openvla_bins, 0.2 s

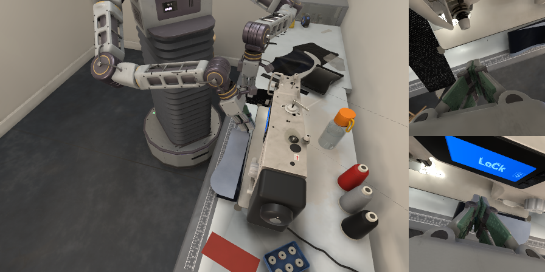R 154 -39 805, 50 66 56, -29 73 -61, 1. L 176 -181 921, 0 73 68, -29 65 -70, 0. Camera 1490, 0 -64 -77

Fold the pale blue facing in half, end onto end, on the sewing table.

115 157 108 127 131 125 1 119 156 105 121 126 130 1
